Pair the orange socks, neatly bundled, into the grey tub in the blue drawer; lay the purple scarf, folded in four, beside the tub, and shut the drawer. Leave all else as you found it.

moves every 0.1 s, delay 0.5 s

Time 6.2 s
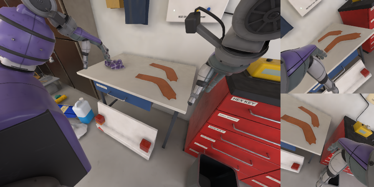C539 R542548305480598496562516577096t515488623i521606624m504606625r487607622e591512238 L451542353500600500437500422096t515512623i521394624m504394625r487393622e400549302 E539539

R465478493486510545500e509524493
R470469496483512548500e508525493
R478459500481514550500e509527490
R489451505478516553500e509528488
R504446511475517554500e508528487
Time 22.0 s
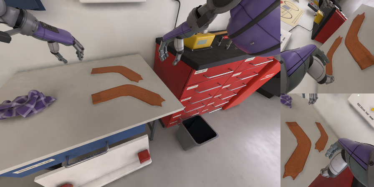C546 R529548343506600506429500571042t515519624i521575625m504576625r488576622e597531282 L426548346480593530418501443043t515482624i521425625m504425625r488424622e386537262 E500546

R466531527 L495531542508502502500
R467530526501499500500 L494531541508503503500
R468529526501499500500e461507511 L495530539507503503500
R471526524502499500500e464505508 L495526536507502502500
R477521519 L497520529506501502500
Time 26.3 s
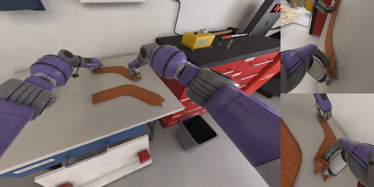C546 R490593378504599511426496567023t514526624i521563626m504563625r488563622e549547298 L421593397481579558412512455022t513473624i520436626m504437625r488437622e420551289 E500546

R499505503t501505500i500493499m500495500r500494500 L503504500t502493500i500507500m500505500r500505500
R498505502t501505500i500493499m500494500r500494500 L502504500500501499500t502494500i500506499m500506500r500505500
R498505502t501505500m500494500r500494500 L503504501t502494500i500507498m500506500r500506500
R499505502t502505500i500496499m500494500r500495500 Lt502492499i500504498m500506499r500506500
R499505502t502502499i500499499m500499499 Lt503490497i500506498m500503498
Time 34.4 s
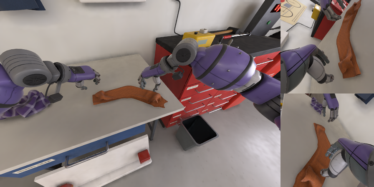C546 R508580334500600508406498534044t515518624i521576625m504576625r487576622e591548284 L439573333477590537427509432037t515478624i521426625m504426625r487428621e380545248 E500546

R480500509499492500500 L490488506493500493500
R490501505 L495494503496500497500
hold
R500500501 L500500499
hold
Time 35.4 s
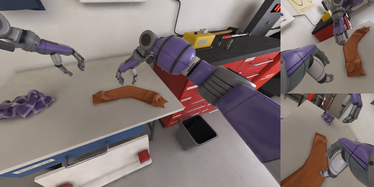C546 R483581346499600500400499501044t515517624i521576625m504576625r487576622e557546297 L427559339506600507430509430035t515479624i521428625m504428625r487427621e384542257 E500546

R504522495e508510496
R504520495t500503500i500498500m500498500r500497500e507509496 Le499497499
R502512497500499501500t500506500i500496500m500496500r500495500
Rr500495500
Ri500497500m500496500r500495500
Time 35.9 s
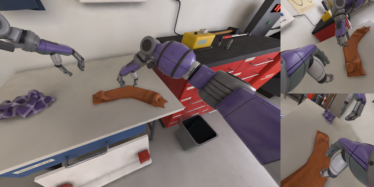C546 R484587345499600500400499501044t515517624i521576625m504576625r487576622e560550296 L427559339506600507430509429035t515479624i521428625m504428625r487427621e384542257 E500546

Rt501504500i500496500m500496500r500495500
Rt501504500m500496500r500495500
Rt501505500i500497501m500496501r500494500
Ri500497501m500496501r500495500
R501505500500500501500t501505500i500496500m500496500r500494500
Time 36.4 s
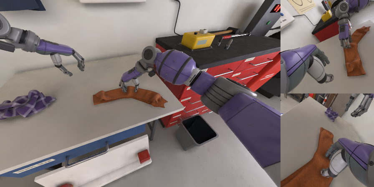C546 R485593343498600500400498500038t514520624i521573625m504573625r487572622e562552295 L427559339506600507430509429035t515479624i521428625m504428625r487427621e383541257 E500546

Rt500505500i500494500m500495500r500494500
R501505500t500505500i500494500m500495500r500494500
R500505500499500501500t500505500i500495500m500495500r500494500
Rt500506500i500494500m500495500r500494500
Rt500506500i500494500m500495500r500494500
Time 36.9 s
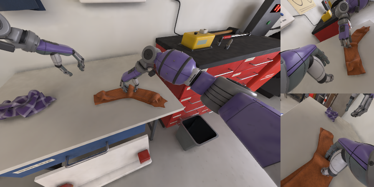C546 R485593343498600500400498500031t515523624i521569626m504568625r487564622e562552295 L427559339506600507430509429035t515479624i521428625m504428625r487427621e383541257 E500546

R501505500500500501500t501506500i500494500m500495500r500494500
Rt501507500i500493500m500495500r500494499
Rt501507500i500493500m500495500r500495499
Rt500507500i500492499m500495500
Rt500504500i500492498m500494500
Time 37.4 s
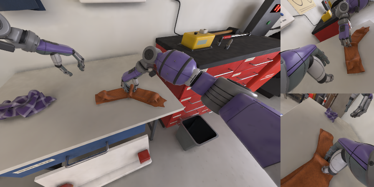C546 R485593343497600500400497500018t514527625i521561626m504560625r487555622e562553295 L427559339506600507430509429035t515479624i521428625m504428625r487427621e383541257 E500546

R500506500t501503499m500494500
Rt501507498i500496499m500498499
Rt501514497i499493498m500497498
Rt502519494i499491496m501496497
Rt502522493i498489495
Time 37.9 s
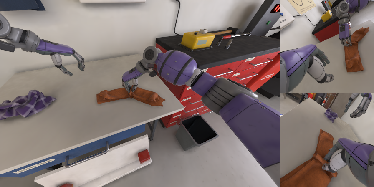C546 R485593343496600501400496500005t514533625i521553627m504553626r487548621e563553295 L427559339506600507430509429035t515479624i521428625m504428625r487427621e383541257 E500546

hold
Rm500494497
hold
hold
R503495498
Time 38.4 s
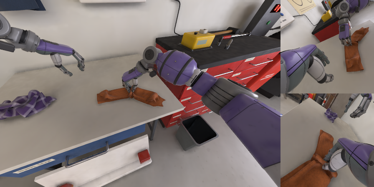C546 R485593343496600501400496500003t514534626i521551626m504552626r487547621e563553295 L427559339506600507430509429035t515479624i521428625m504428625r487427621e383541257 E500546

R507484496499500499500
R511470494
R514461493500500499500
R516458491500500498500
R518459490
R521461488499500498500e520479497
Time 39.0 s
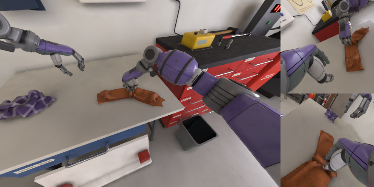C546 R486591342496600500400496500002t513535625i520552626m504552626r487547622e563553294 L427559339506600507430509429035t515479624i521428625m504428625r487427621e383541257 E500546

R524464487
R529465485
R532468483
R533471482
R533473481
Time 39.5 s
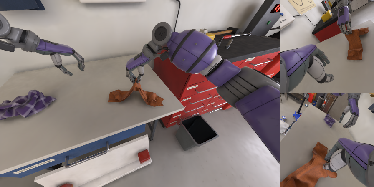C546 R494572338499600501400499500002t513535625i520552626m504552626r487547622e571545294 L427559339506600507430509429035t515479624i521428625m504428625r487427621e383541257 E500546

R535472481
R531475483
R517485491
R499499501e499496501
R482512511e488499508
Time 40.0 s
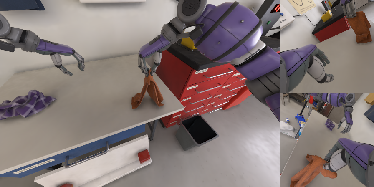C546 R512553328500600500400500500002t513535625i520552626m504552626r487547622e587537289 L427559339506600507430509429035t515479624i521428625m504428625r487427621e383541257 E500546

R471519516e479504513
R468523517
R468524517
R472524516
R474525514
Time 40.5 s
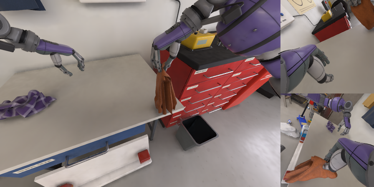C546 R518548325500600500400500500002t513535625i520552626m504552626r487547622e592534286 L427559339506600507430509429035t515479624i521428625m504428625r487427621e383541257 E500546

R476525513
R477525512
R478525512
R478526512
R480522511
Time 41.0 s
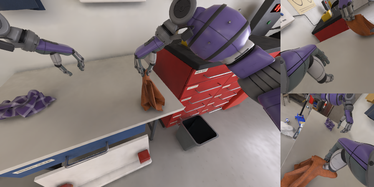C546 R503559334500600499400500500002t514535625i520552626m504552626r487547622e580537292 L427559339506600507430509429035t515479624i521428625m504428625r487427621e383541257 E500546

R484518509
R491510505
hold
hold
hold
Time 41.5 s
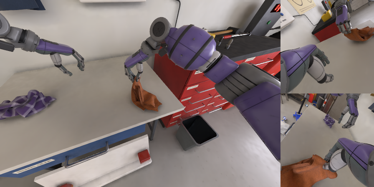C546 R491572340500600499400500500002t514535625i520552626m504552626r487547622e569543295 L427559339506600507430509429035t515479624i521428625m504428625r487427621e383541257 E500546

hold
hold
R505498496501504502500t503519494i500488496
R510495492501507504500e524502493
R514492489501509505500
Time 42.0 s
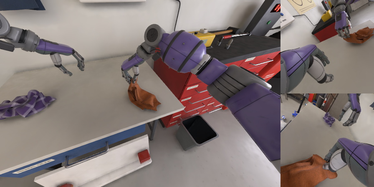C546 R488576342500600500400500500002t514535625i520552626m504552626r487547622e564544296 L427559339506600507430509429035t515479624i521428625m504428625r487427621e383541257 E500546

R515492487500510506500
R516494486500511507500m501495497
R518495485501511507500t503519494
R518498485502510507500
R518501485502510507500
R519504485502509507500
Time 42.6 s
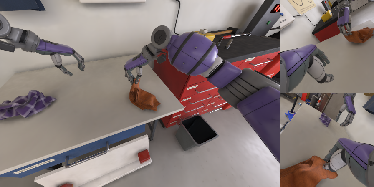C546 R492574338494600502401494510002t514534625i520551626m504552626r487547622e572546294 L427559339506600507430509429035t515479624i521428625m504428625r487427621e383541257 E500546

R520506485502509508500
R521508484502509508500
R520508484503508507500
R519509484503508507500
R517510485503509508500
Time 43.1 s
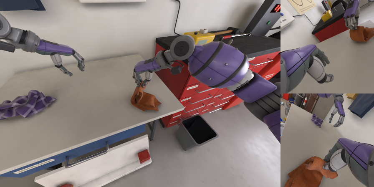C546 R500572331483598507406481528002t513535625i520551626m504553626r487547622e589550285 L427559339506600507430509429035t515479624i521428625m504428625r487427621e383541257 E500546

R516511486503509507500
R514511488503507506500e519499473
R512512490503507506500
R510513492502507505500
R508513492502507505500
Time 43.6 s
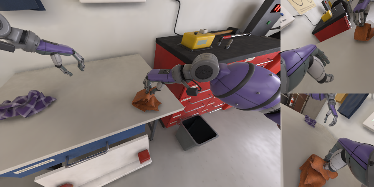C546 R510576323471595515415467541002t513535625i520551626m504553626r487547622e604555270 L427559339506600507430509429035t515479624i521428625m504428625r487427621e383541257 E500546

R507513494503506504500
R507513494503506504500
R506511495503505504500t504518494
R504507496t503511496i500496498m500499498r500505501
R501503499501502501500t503499498i501508500m500509499r500511501
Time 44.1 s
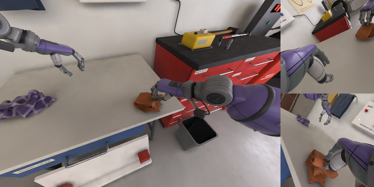C546 R516582318464590524425457550002t513535625i520551626m504553626r487547622e614556255 L427559339506600507430509429035t515479624i521428625m504428625r487427621e383541257 E500546

R500501500500501500500t502491500i501514500m500515500r499519500
Rt502489500i500517500m500514500r500515500
R500500500t501490501i500514499r501508499
Rt500496500i500506500r501505500
hold
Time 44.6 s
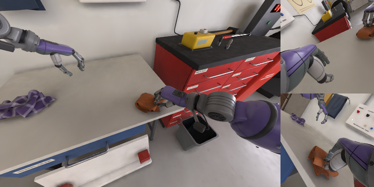C546 R519587316461587531432450554003t513535625i520551626m504554626r487550622e617558247 L427559339506600507430509429035t515479624i521428625m504428625r487427621e383541257 E500546

Ri500499500r500503500
hold
R500498500t500498500i500501500m500501500r500502500
R500489500t500493500i500507500m500507500r500508500
R500479500t500487500i500513500m500512500r500512500
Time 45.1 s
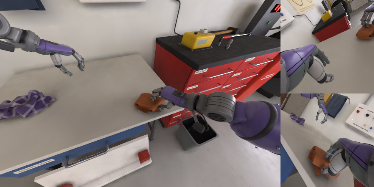C546 R519587316461587531433450555030t515525625i521570626m504569625r488567622e617559247 L427559339506600507430509429035t515479624i521428625m504428625r487427621e383541257 E500546

R499474501500499499500t500484500i500517500m500516500r500513500
R498475502499499498500t500482500i500518500m500517500r500516500
R497483503497498496500t500482500i500518500m500518500r500519500
R497492503496497494500t500483499i500517499m500518500r500520500
R496497503496496493500t500486498i500513498m500514499r500512499
R496498503496496493500r500508499
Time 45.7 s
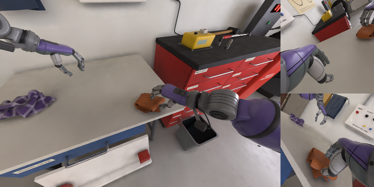C546 R519583316461587531433450554042t515518625i521575626m504576626r488576622e617557248 L427559339506600507430509429035t515479624i521428625m504428625r487427621e383541257 E500546

R496498503496497494500
R496498503495497494500
R496499503495496493500
R496498504496496493500
R496498504496496493500
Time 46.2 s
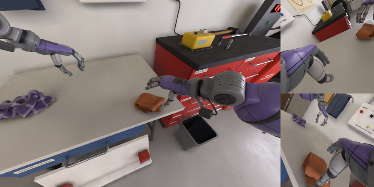C546 R518576317467591526427458554096t515492624i521604625m504603626r487603622e615554254 L427559339506600507430509429035t515479624i521428625m504428625r487427621e383541257 E500546

R496498503496497493500
R496499503496497493500
R495499504496497494500
R495499504496496494500
R496499503496496493500
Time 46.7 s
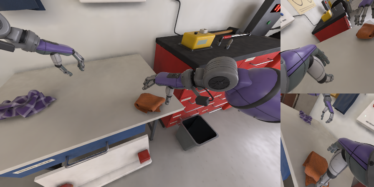C546 R516575318478596516418473551096t515488623i521604625m504606625r487607621e609553265 L427559339506600507430509429035t515479624i521428625m504428625r487427621e383541257 E500546

R496499503496496493500
R496498503496497493500e488491515
R496498503496497494500e488491514
R497499503497497495500
R498500502498498497500
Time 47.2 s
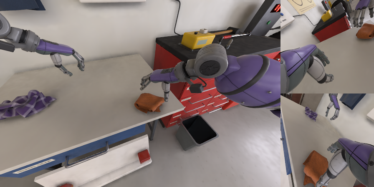C546 R514574320488599508413485547096t515488623i521604625m504606625r487607621e604551271 L427559339506600507430509429035t515479624i521428625m504428625r487427621e383541257 E500546

hold
hold
hold
R500500500
hold
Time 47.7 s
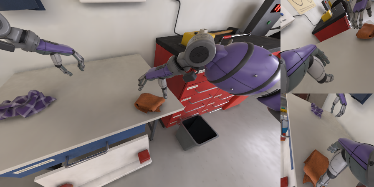C546 R513574321499600501410499543096t515488623i521604625m504606625r487607621e598548278 L427559339506600507430509429035t515479624i521428625m504428625r487427621e383541257 E500546

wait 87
R498509499
R496518499
R495524498
R495524498
R495525498
R495525498
R495523499
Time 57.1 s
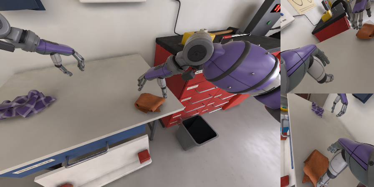C546 R512576321500600500409500542096t515488623i521604625m504606625r487607621e597549279 L427559339506600507430509429035t515479624i521428625m504428625r487427621e383541257 E500546

R495520499
R497513499
hold
hold
Rt500508502i500497501m500496501r500496500
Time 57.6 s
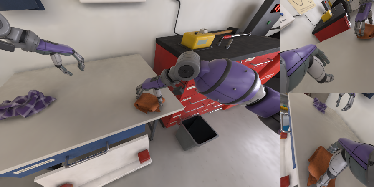C546 R510588320500600500409500542096t515488623i521604625m504606625r487607621e597555278 L427559339506600507430509429035t515479624i521428625m504428625r487427621e383541257 E500546

Rt500513502i500491501m500490501r500491500
Rt500516501i500488500m500487500r500487500
Rt500512500i500489500m500489500r500487500
Rt500510500i500491500m500489500r500487500
Rt500512500i500488500m500488500r500487500
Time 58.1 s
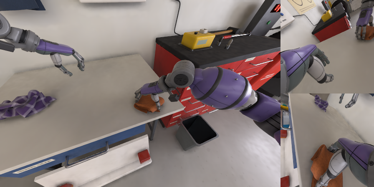C546 R509593320500600500409500542096t515488623i521604625m504606625r487607621e596557277 L427559339506600507430509429035t515479624i521428625m504428625r487427621e383541257 E500546

Rt500507500i500489500m500488500r500488500
Rt500505500i500491500m500495500r500495500
Rt500503500m500495500r500496500
hold
Rt500503500
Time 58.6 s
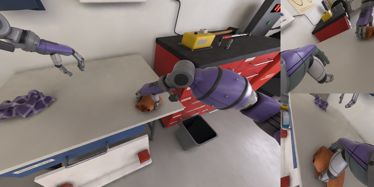C546 R509593320500600500409500542067t515506624i521589626m504589625r488588621e596557277 L427559339506600507430509429035t515479624i521428625m504428625r487427621e383541257 E500546

Ri500497500r500496500
Rt501507499i500494499m500498499r500494500
Rt501512498i500491498m500496499r500494500
Ri500493499r500495500
Rt500505500m500497500r500495500
R500498500m500497500r500495500
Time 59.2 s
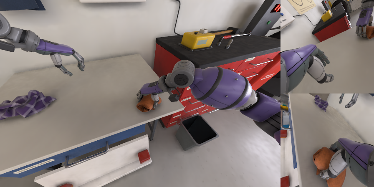C546 R509593320500600500409500542049t515514625i521578626m504578625r488578621e596557277 L427559339506600507430509429035t515479624i521428625m504428625r487427621e383541257 E500546

R500491500t500499500
R500481500t500499500r500497500
R500472501r500497500e500484507
R502467501m500499501
R507466503500501499500t499500501
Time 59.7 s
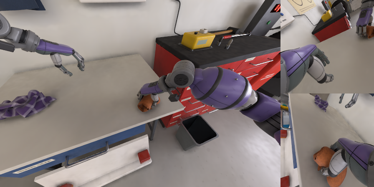C546 R509593320500600500409500542033t516524623i521570625m504574624r488571622e596557277 L427559339506600507430509429035t515479624i521428625m504428625r487427621e383541257 E500546

R513468506500503499500t499499500
R522468512500506500500i500500501
R530470516499508500500t500501500i500499501r500498500
R532474516499508500500
R530477515500507500500
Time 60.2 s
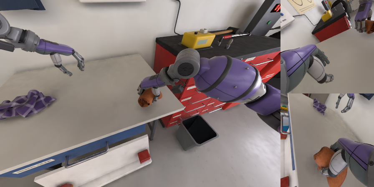C546 R509582320500600500409500542034t516521624i521569625m504572625r487567622e596552279 L427559339506600507430509429035t515479624i521428625m504428625r487427621e383541257 E500546

R524482513500506500500t500502500m500499500
R518488510500505500500r500498500
R509494505i500499500
Rm500499500
Rt500502500
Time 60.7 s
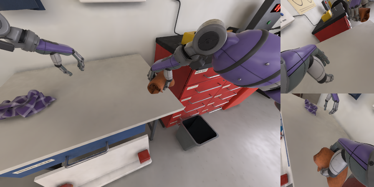C546 R521567326500600500414500551035t515520624i521569626m504571625r487565622e600544278 L427559339506600507430509429035t515479624i521428625m504428625r487427621e383541257 E500546

hold
Ri500498500
Rt500502500m500499500r500498499
hold
hold
